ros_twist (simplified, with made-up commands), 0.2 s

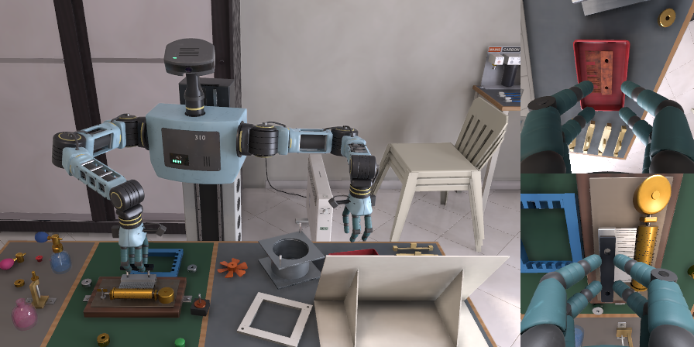R 507 -48 897, 0 0 -100, 99 17 0, 12, tips 18 -14 131, 19 15 131, -19 14 131, -19 -15 131. L 275 551 920, 0 0 -100, -94 -35 0, 31, tips 19 23 131, 19 -24 131, -19 -23 131, -19 23 131. Base. Camera 1536 478 1733, -88 -15 -45, -17 99 0

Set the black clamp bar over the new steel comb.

right_twist: {linear: {x: -0.005, y: 0.001, z: -0.030}, angular: {x: 0.00, y: 0.01, z: 0.09}}
right_gripper: {position: 0.000}
right_thumb: {thumb_x: 0.000, thumb_y: 0.000, thumb_z: 0.000}
right_index: {index_x: 0.000, index_y: 0.000, index_z: 0.000}
right_middle: {middle_x: 0.000, middle_y: 0.000, middle_z: 0.000}
right_ring: {ring_x: 0.000, ring_y: 0.000, ring_z: 0.000}
left_twist: {linear: {x: 0.000, y: 0.000, z: 0.000}, angular: {x: 0.00, y: 0.00, z: 0.00}}
left_gripper: {position: 0.031}
left_thumb: {thumb_x: 0.000, thumb_y: 0.000, thumb_z: 0.000}
left_index: {index_x: 0.000, index_y: 0.000, index_z: 0.000}
left_middle: {middle_x: 0.000, middle_y: 0.000, middle_z: 0.000}
left_ring: {ring_x: 0.000, ring_y: 0.000, ring_z: 0.000}
cmd_vel: {linear: {x: 0.000, y: 0.000}, angular: {z: 0.00}}
